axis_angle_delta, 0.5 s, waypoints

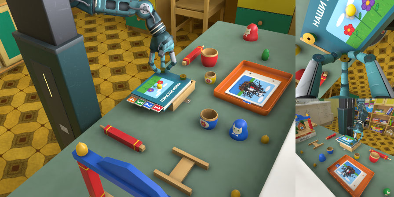R 206 -216 74, 0 1 -100, -7 100 1, 20, tips 0 -18 151, 16 9 151, -16 9 152. Base. Camera -541 -765 670, 59 51 -63, 61 -79 -7

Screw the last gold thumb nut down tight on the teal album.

position: 0.1 -0.1 0.1; rotation: 0.00 0.01 -1.00 61.7; gripper: 0.5; thumb: 0.0 1.4 -0.7; index: -1.8 -1.1 -1.1; middle: 2.0 -1.1 -1.2
base: 0.0 0.0 0.0
